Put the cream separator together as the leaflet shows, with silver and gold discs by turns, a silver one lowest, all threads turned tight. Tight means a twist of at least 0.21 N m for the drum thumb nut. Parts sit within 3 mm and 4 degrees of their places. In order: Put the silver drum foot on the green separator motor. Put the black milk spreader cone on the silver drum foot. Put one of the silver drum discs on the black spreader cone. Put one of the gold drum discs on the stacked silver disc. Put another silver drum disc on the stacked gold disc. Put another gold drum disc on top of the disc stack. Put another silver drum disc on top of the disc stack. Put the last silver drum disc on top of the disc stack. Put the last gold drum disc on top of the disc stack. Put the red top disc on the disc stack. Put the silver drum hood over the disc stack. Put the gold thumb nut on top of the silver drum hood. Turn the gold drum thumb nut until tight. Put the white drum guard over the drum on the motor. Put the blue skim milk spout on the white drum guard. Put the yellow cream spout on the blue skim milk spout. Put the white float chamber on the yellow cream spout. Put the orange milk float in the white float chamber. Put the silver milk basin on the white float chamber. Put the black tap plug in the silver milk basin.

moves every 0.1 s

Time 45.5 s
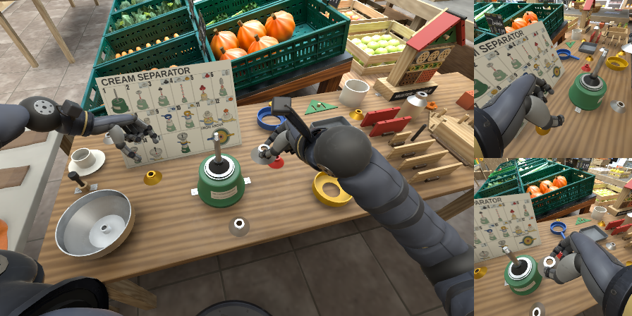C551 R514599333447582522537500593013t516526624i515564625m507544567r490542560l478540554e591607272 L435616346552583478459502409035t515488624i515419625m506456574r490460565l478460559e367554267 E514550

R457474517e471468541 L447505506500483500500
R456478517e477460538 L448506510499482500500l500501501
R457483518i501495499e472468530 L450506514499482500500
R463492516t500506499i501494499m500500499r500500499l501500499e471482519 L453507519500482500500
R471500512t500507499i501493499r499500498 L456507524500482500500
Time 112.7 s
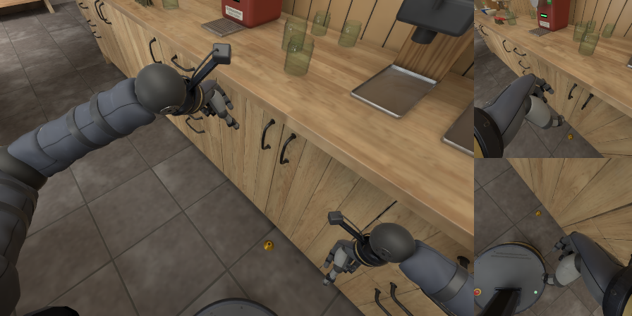C551 R559667281456578456538561570035t515512624i515582626m506544574r490540566l479539560e623605223 L496590350556582512520500402036t515488625i515418625m506456574r490460566l479461560e402584302 E506550

R500520500e500520500 L500520499e500520500
R500519500e500520500 L500519500e500520500
R500520500e500520500 L500520500e500520500
R500520500e500520500 L500520500e500520500
R500519500e500520500 L500520500e500520500
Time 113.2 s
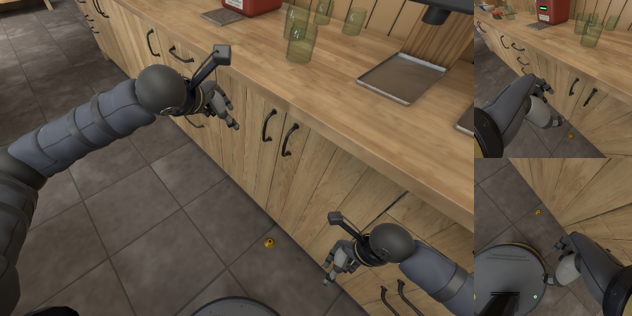C551 R559667281456578456538561570035t515512624i515582626m506544574r490540566l479539560e623605223 L496590350556582512520500402036t515488625i515418625m506456574r490460566l479461560e401584302 E506550

R500519500e500520500 L500519500e500520500
R500519499e500520500 L500519499e500520500
R500519499e500520500 L500519499e500520500
R500521500e500520500 L500521500e500520500
R500521500e500520501 L500521500e500520500
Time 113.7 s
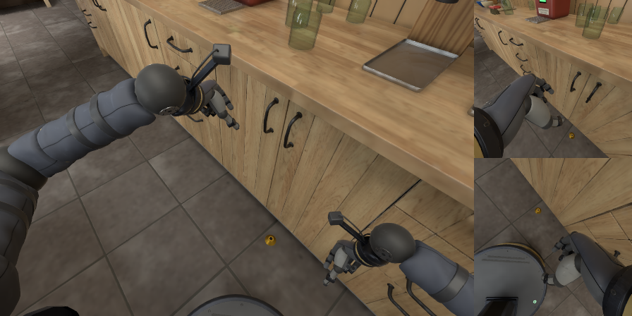C551 R559667281456578456538561570035t515512624i515582626m506544574r490540566l479539560e623605223 L496590349556582512520500402036t515488625i515418625m506456574r490460566l479461560e402584302 E506550

R500520500e500521501 L500520500e500520500
R500520500e500521500 L500520500e500521500
R500520500e500521500 L500520500e500521500
R500521500e500521500 L500521500e500521500
R500521500e500521500 L500521500e500521500
